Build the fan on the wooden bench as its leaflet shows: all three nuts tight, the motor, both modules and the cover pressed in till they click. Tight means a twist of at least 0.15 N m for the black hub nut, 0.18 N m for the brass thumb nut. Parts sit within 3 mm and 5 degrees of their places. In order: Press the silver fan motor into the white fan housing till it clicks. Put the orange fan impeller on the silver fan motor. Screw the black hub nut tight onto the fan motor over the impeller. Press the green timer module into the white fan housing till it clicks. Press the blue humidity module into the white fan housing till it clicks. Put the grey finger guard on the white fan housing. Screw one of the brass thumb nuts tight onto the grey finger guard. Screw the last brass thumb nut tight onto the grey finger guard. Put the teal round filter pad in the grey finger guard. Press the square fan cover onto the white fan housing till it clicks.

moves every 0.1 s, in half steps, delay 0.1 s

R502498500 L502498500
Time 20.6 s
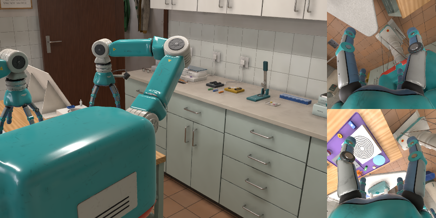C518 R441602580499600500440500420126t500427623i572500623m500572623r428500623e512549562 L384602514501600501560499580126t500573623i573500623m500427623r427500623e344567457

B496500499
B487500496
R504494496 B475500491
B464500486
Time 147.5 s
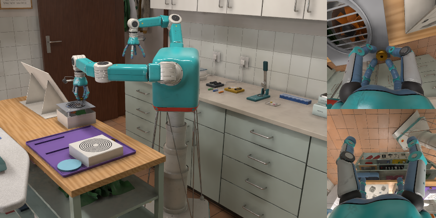C518 R449602849499600500491500400126t500427623i572500623m500572623r428500623e519549871 L381645736500600501401500515032t500523623i523500623m500477623r477500623e425594680

L502496500500390502500
L502496500500390502500
L502496500500390500500
L502496500500390500500
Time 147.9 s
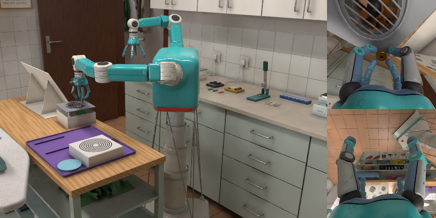C518 R449602849499600500491500400126t500427623i572500623m500572623r428500623e519549871 L381645736499600501423500437032t500523623i523500623m500477623r477500623e425595679

L502496500500392500500
L502496500500392500500t500495500i496500500m500505500r503500500
L500496500500390500500i495500500m500506500r504500500
L500496500500398502500t500495500i495500500m500506500
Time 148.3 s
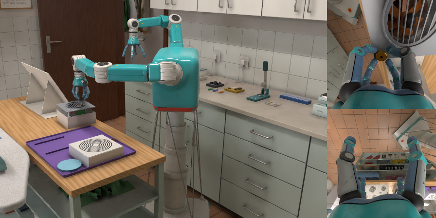C518 R449602849499600500491500400126t500427623i572500623m500572623r428500623e519549871 L381645736500600500495500400028t500520623i521500623m500479624r478500623e425595680

L502496500500438502500t500495500i495500500m500506499r504500500
L502496500500486500500t500499500i499500500m500501499r504500500
L502498500500542500500r504500500
L502498500500588500500t500497499i497500499m500504499r501500500
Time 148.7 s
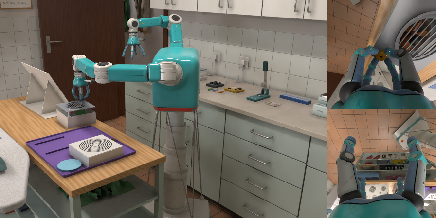C518 R449602849499600500491500400126t500427623i572500623m500572623r428500623e519549871 L381645736500600500526500404023t500518624i519500624m500481624r482500623e425595679

L502498500500606498500t500492497i490500496m500511496r507500497
L502498500500608498500t500489495i485500493m500516493r512500494
L502498500500610500500r513500493
L502496500500610500500r512500494
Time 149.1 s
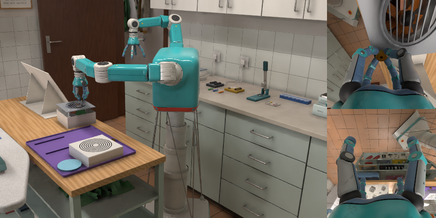C518 R449602849499600500491500400126t500427623i572500623m500572623r428500623e519549871 L381646736500600500459500409021t500516624i517500623m500482624r482500623e425594680

L502496500500610500500t500490495r512500494
L502496500500610500500m500515493e498506502
L502496500500610500500
L502496500500608500500t500489495i486500494r513500494
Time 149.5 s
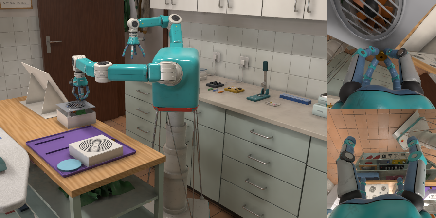C518 R449603849500600500491500400126t500427623i572500623m500572623r428500623e519549871 L381646736500600501402500479020t500516623i517500623m500483623r483500623e425595679

L502496500500610500500i486500493m500516492
L502496498500610500500i485500493r513500493
L502496498500608500500m500517492r514500493
L502496498500610500500
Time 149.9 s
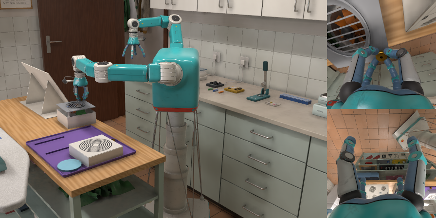C518 R449602849499600500491500400126t500427623i572500623m500572623r428500623e519549871 L381646736500600501419499558020t500516623i516500623m500483623r483500623e425594679

L502496498500610500500
L500496498500610500500
L500496498500610500500
L500496500498608500500t500488494i484500492m500517491r515500492
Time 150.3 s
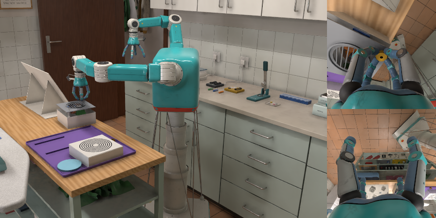C518 R449602849499600500491500400126t500427623i572500623m500572623r428500623e519549871 L381646736500600501489499599020t500516623i516500623m500483623r483500623e425594679

L502496500498608500500
L502496500500610498500t500487494m500518491r516500492
L502496500500610498500t500487493i483500491
L502496500500610500500
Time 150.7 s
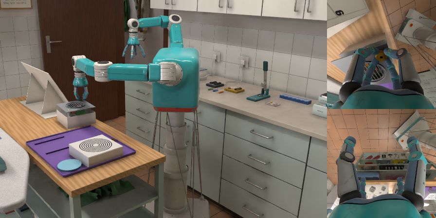C518 R449602849499600500491500400126t500427623i572500623m500572623r428500623e519549871 L381646736500600500566500575020t500516623i516500623m500483623r483500622e425593679

L500496500500610500500m500519490r517500491
L500496500500608498500
L502496500500608498500
L502496500500610500500t500490495i487500494m500515493r513500494
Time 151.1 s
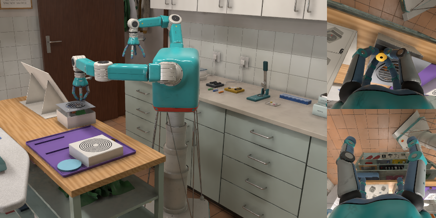C518 R449602849499600500491500400126t500427623i572500623m500572623r428500623e519549871 L381646736500600500600500502020t500516623i516500623m500483623r483500622e425593679

L502496500500610500500t500497499i495500498m500505498r505500498
L502496500500602500500t500501500i501500500m500499500r499500500
L502498500500564500500t500502500i502500500m500498500r498500500
Lt500503500i503500500m500497500r497500500
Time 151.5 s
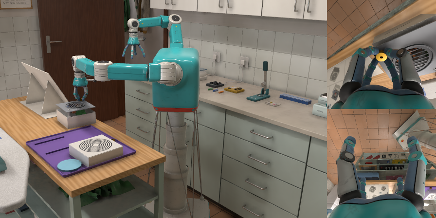C518 R449602849499600500491500400126t500427623i572500623m500572623r428500623e519549871 L381646736500600501573501432023t500518624i518500623m500481624r481500623e425593679

Lt500504500i504500500m500496500r496500500
Lt500505500i504500500m500496500r495500500
L500496500500500500500r498500500
L500496500500494500500i502500500
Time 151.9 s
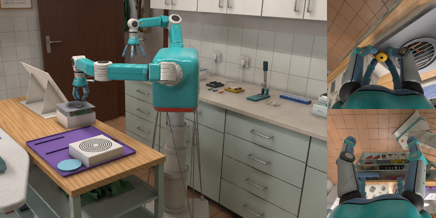C518 R449602849499600500491500400126t500427623i572500623m500572623r428500623e519549871 L381646736500600501571501429032t500522624i522500623m500477624r477500623e425593679

L502494500500454500500
L502494500500412500500
L502496500500394500500e502506498
L502496500500392502500
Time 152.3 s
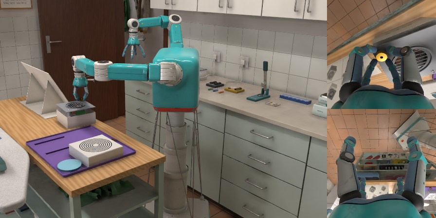C518 R449602849499600500491500400126t500427623i572500623m500572623r428500623e519549871 L381646736500600501594500466034t500524624i523500623m500476624r477500623e425593679

L500496500500392502500
L500496500500392500500
L502496500500390500500
L502496500500390502500
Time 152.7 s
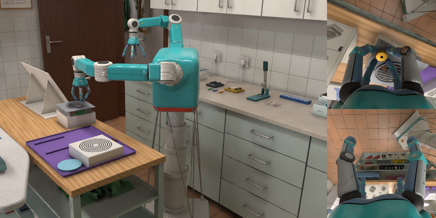C518 R449602849499600500491500400126t500427623i572500623m500572623r428500623e519549871 L380646736500600500588500547034t500524624i523500623m500476624r477500623e425593680

L500496498500392502500
L500496500500392500500
L502496500500390500500
L502496500500390502500
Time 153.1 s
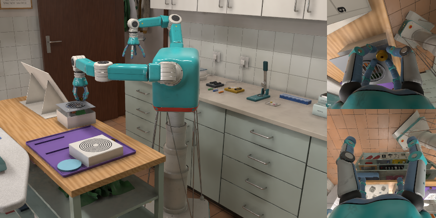C518 R449602849499600500491500400126t500427623i572500623m500572623r428500623e519549871 L380646736500600500525500597034t500524624i523500623m500476624r477500623e425593680

L502496500500390502500
L502496500500392502500
L502496500500392500500e500510502
L502496500500390500500
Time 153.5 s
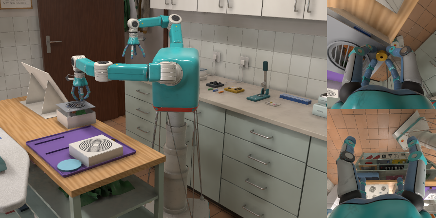C518 R449602849499600500491500400126t500427623i572500623m500572623r428500623e519549871 L380646736500600500445500584034t500524624i523500623m500476624r477500623e425594680

L502498500500390502500
L502496500500392502500
L502496500500392500500
L502496500500392500500
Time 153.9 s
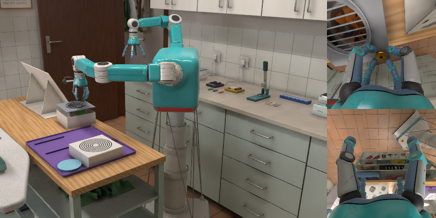C518 R449602849499600500491500400126t500427623i572500623m500572623r428500623e519549871 L380646736500600500403500525034t500524624i523500623m500476624r477500623e425595679

L502496500500390502500
L502496500500390502500
L500496500500392500500
L500496500500392500500
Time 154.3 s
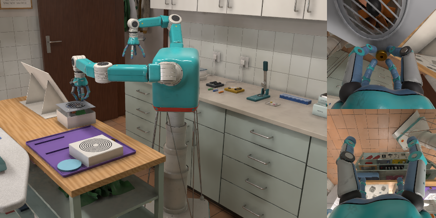C518 R449602849499600500491500400126t500427623i572500623m500572623r428500623e519549871 L380646736500600500422500437034t500524624i523500623m500476624r477500623e425595680

L502496500500390502500
L502496500500390502500t500495500i495500500m500506500r504500501
L502496500500390500500t500494500
L502496500500398500500t500494500i494500500m500507500r505500500
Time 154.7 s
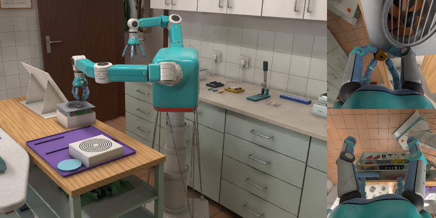C518 R449602849499600500491500400126t500427623i572500623m500572623r428500623e519549871 L380646736499600500495500400029t500521624i521500623m500479624r478500624e425595680

L502496500500438500500t500494499i494500499m500507499r506500499
L502496500502486500500t500499499i499500499m500507499r506500499
L502498500502544500500t500498499i497500499m500504498r502500499
L502498500500588500500t500493497i490500496m500510495r508500496
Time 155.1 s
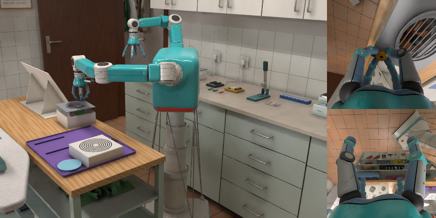C518 R449602849499600500491500400126t500427623i572500623m500572623r428500623e519549871 L380646736500600501526501403023t500518624i519500624m500483625r482500624e425595679

L502498500498606500500t500489495i485500493m500515492r513500493
L502498500500608500500t500489495
L502498500500610500500
L502496500500610500500
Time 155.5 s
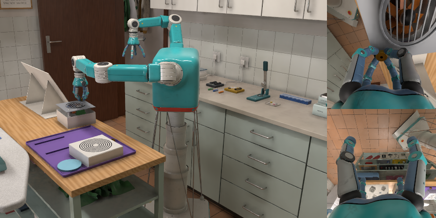C518 R449602849499600500491500400126t500427623i572500623m500572623r428500623e519549871 L380646736500600501449501414020t500517623i517500623m500483624r483500623e425595679

L502496500500608500500
L500498500500610500500
L500496500500610500500
L502496500500610500500
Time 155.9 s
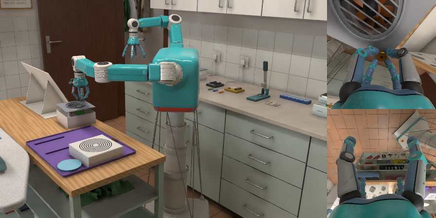C518 R449602849499600500491500400126t500427623i572500623m500572623r428500623e519549871 L380646736500600501402500480020t500517623i517500623m500483624r483500623e425594679

L502498500500610500500
L500498500500610500500
L500496500500608500500
L500496500500608500500
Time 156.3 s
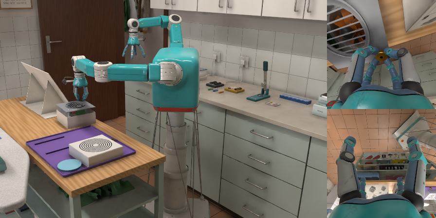C518 R449602849499600500491500400126t500427623i572500623m500572623r428500623e519549871 L380646736500600501420499559020t500517623i517500623m500483624r483500623e425594679

L500498500500610500500
L502498500500610500500e498506502
L502496500500610500500i486500493m500516492r513500494
L502498500500610500500i487500494m500515493
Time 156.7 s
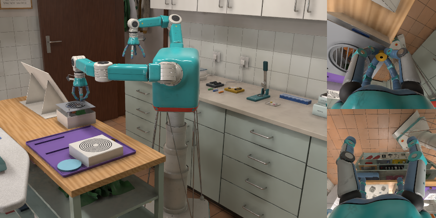C518 R449602849499600500491500400126t500427623i572500623m500572623r428500623e519549871 L380646736500600501479499598020t500517623i517500623m500483624r483500623e425594679

L502498500500610500500
L502496500500610500500
L502498500500610500500i486500493m500516492
L502498500498610500500
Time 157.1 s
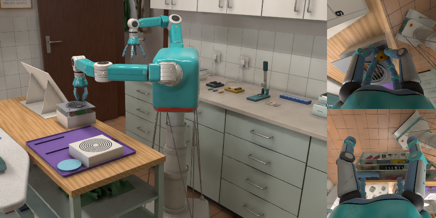C518 R449602849499600500491500400126t500427623i572500623m500572623r428500623e519549871 L380646736500600501567500574020t500517623i517500623m500483624r483500623e425594679

L502496500498610498500t500489495i485500493m500517492r514500494
L502498500500610498500i484500492m500518491r515500493
L502498500500610500500
L502498500500610500500t500491496i488500495m500514494r512500495
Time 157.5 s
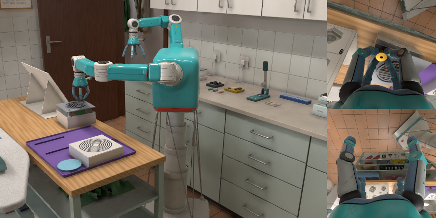C518 R449602849499600500491500400126t500427623i572500623m500572623r428500623e519549871 L380646736500600501600500500020t500517623i517500623m500483624r483500623e425593679

L502498500500608500500t500497499i496500499m500505499r504500499
L502498500500600500500t500501500i501500500m500499500r499500500
L502498500500564500500t500502500i502500500m500498500r498500500
Lt500503499i503500499m500497499r497500499
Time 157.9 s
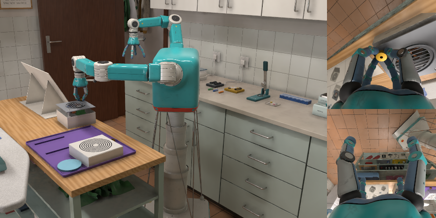C518 R449602849499600500491500400126t500427623i572500623m500572623r428500623e519549871 L380646736499600501573501431023t500518624i518500623m500482624r482500623e425593679

L500498500498504500500t500504500i504500500m500496500r496500500
Lt500504500i504500500m500495499r495500500
L502494500m500497499r497500500
hold
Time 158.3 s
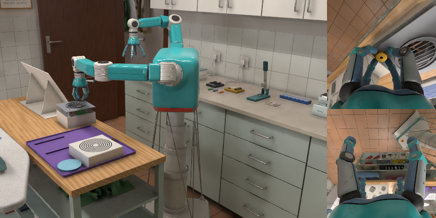C518 R449602849499600500491500400126t500427623i572500623m500572623r428500623e519549871 L380647736500600500569500428030t500522623i522500623m500478624r478500623e425593680

L502494500500492500500
L500496500502456500500
L500496500502418500500
L502494498500402500500
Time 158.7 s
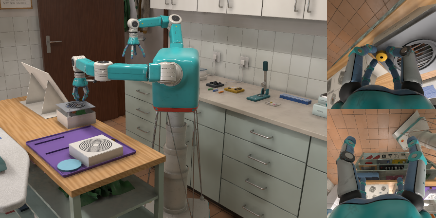C518 R449602849499600500491500400126t500427623i572500623m500572623r428500623e519549871 L380646736500600501584501446033t500523623i523500623m500477623r477500623e425593679

L502494500500398500500
L502494500500398502500
L502494500500398502500e498506502
L502494500500398500500
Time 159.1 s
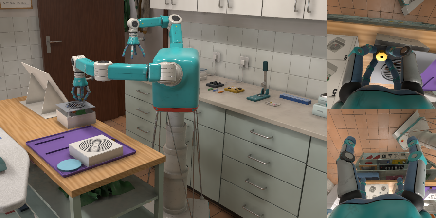C518 R449602849499600500491500400126t500427623i572500623m500572623r428500623e519549871 L380646736500600501599500511033t500523623i523500623m500477623r477500623e425593679

L502496500500398500500
L502496500500398500500
L502496500500398502500
L502496500500398502500
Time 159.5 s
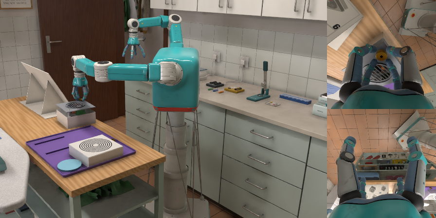C518 R449602849499600500491500400126t500427623i572500623m500572623r428500623e519549871 L380646736500600501556500583033t500523623i523500623m500477623r477500623e425593679

L502496498500398500500
L500496500500398500500
L500496500500396502500
L502496500500398502500
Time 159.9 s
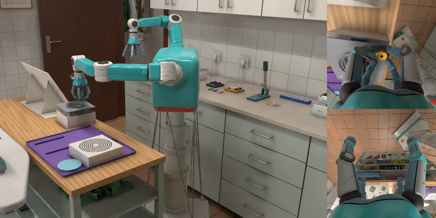C518 R449602849499600500491500400126t500427623i572500623m500572623r428500623e519549871 L380646736500600500481500598033t500523623i523500623m500477623r477500623e425593680

L502496500500398500500
L502496500500398500500
L502496500500398502500
L502496500500398502500
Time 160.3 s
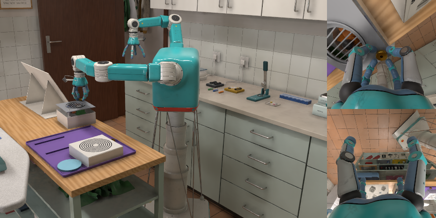C518 R449602849499600500491500400126t500427623i572500623m500572623r428500623e519549871 L380646736500600500417500556033t500523623i523500623m500477623r477500623e425593679

L502498500500398500500
L502498500500398500500
L502496500500398500500
L502496500500398502500e498508502
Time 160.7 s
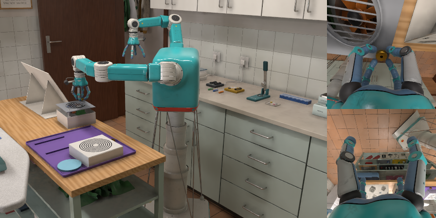C518 R449602849499600500491500400126t500427623i572500623m500572623r428500623e519549871 L380646736500600500402500482033t500523623i523500623m500477623r477500623e425594680

L502496500500398502500
L502496500500398500500
L500494500500398500500
L502496500500398500500
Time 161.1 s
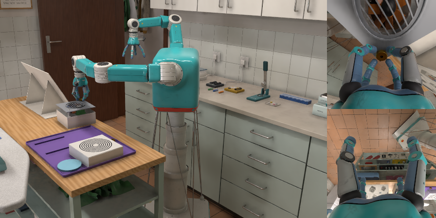C518 R449602849499600500491500400126t500427623i572500623m500572623r428500623e519549871 L380646736500600500443500418033t500523623i523500623m500477623r477500623e425595680

L502496500500398502500t500496500i496500500m500503500r504500500
L502496500500398502500t500495500i495500500m500504500
L502496500500404500500t500495500i495500500r505500500
L502496500500440500500t500495500i495500500m500504500r505500500
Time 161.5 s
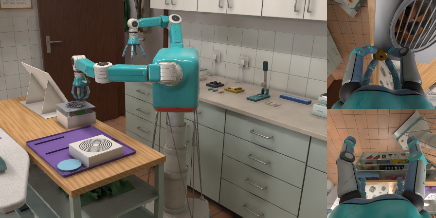C518 R449602849499600500491500400126t500427623i572500623m500572623r428500623e519549871 L380646736500600500516500401027t500519623i520500623m500479623r480500623e425595680

L502496500500488500500t500495500i495500500m500504500r505500500
L502498500500544500500t500500499i499500500m500504500r501500500
L500498500500588500500t500496498i495500498m500503499r504500498
L500498500500606500500t500491496i488500494m500510495r512500494
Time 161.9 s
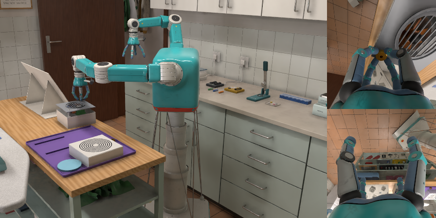C518 R449602849499600500491500400126t500427623i572500623m500572623r428500623e519549871 L380646736500600500510500400023t500518624i518500624m500481623r482500624e425595680

L502500500500610500500t500487494i482500491m500516492r518500491
L502498500500610500500t500487494i481500490m500517491r518500491
L502498500500608498500t500487493
L502498500500610498500
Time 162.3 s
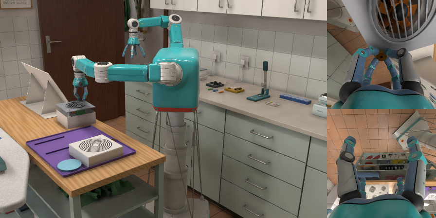C518 R449602849499600500491500400126t500427623i572500623m500572623r428500623e519549871 L380646736499600500433500426020t500516623i517500623m500483622r483500623e425594679

L502498500500610500500
L502498500500610500500
L502498500500610500500
L502498500500608500500
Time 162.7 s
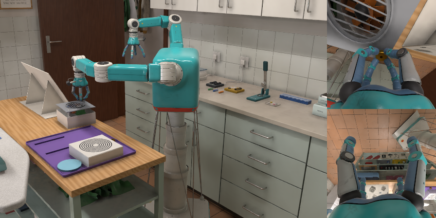C518 R449602849499600500491500400126t500427623i572500623m500572623r428500623e519549871 L380646736500600501400500500020t500516623i517500623m500483622r483500623e425594679

L502498500500608500500
L502498500500610500500
L502498500500610500500
L502498500500610498500
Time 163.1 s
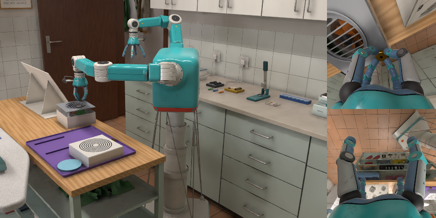C518 R449602849499600500491500400126t500427623i572500623m500572623r428500623e519549871 L380646736499600501433499574020t500516623i517500623m500483622r483500623e425593679

L502498498500610498500
L502498498500610500500
L502498498500610500500
L500498498500608500500
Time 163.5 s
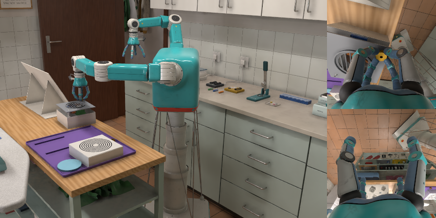C518 R449602849499600500491500400126t500427623i572500623m500572623r428500623e519549871 L381646736500600501510499600020t500516623i517500623m500483622r483500623e425593679

L500498498500608500500
L500498498500610500500
L500498498500610500500
L500498498500608500500
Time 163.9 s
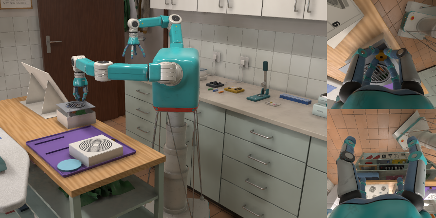C518 R449602849499600500491500400126t500427623i572500623m500572623r428500623e519549871 L381646736500600501580499560020t500516623i517500623m500483622r483500623e425593679

L500498498500610500500
L500498500500610500500
L500498500500610500500t500491496i486500493m500513494r513500494
L500498500500610500500t500497499i495500498m500504498r505500498
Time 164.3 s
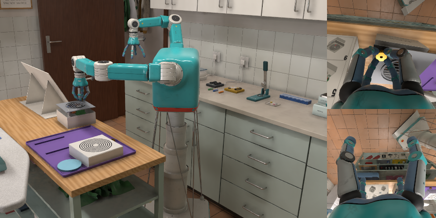C518 R449602849499600500491500400126t500427623i572500623m500572623r428500623e519549871 L381646736500600501598500481020t500516623i517500623m500483622r483500623e425593679

L500498500500602500500t500501500i501500500m500499500r499500500
L500498500500562500500t500502500i502500500m500498500r498500500
L500498500500522500500t500503500i503500500m500497500r497500500
Lt500504500i504500500m500496500r496500500
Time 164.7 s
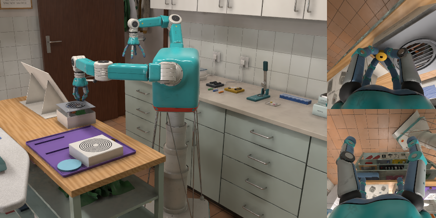C518 R449602849499600500491500400126t500427623i572500623m500572623r428500623e519549871 L381646736500600501572500430024t500518623i519500623m500481623r481500623e425592679

Lt500504499i504500499
Lt500503500i503500500r497500500
L502496500500492502500e500510498
L502496500500454502500e500510498
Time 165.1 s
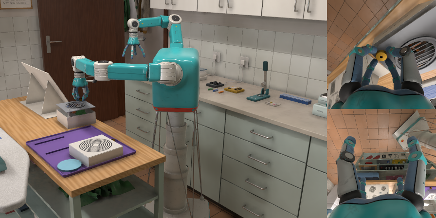C518 R449602849499600500491500400126t500427623i572500623m500572623r428500623e519549871 L380646736500600501571500429032t500523623i523500623m500477623r478500623e425593679

L502496500500412500500
L502496500500394500500
L502494500500392500500
L502496500500392502500
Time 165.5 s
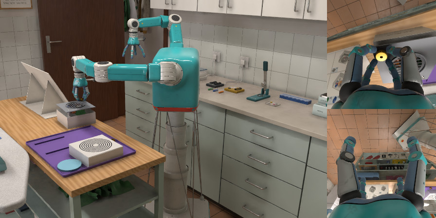C518 R449602849499600500491500400126t500427623i572500623m500572623r428500623e519549871 L381646736500600500599500486033t500523623i523500623m500477623r477500623e425594679

L502496500500392502500
L500496500500392500500
L500496500500390500500
L502496500500392502500
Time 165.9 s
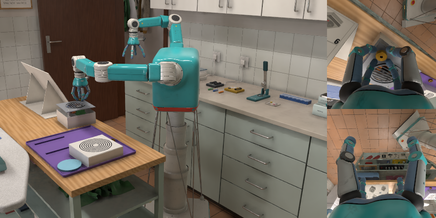C518 R449602849499600500491500400126t500427623i572500623m500572623r428500623e519549871 L380646736500600500577500564033t500523623i523500623m500477623r477500623e425594680

L502496500500392502500
L502496500500392500500
L502496500500392500500
L502496500500392502500
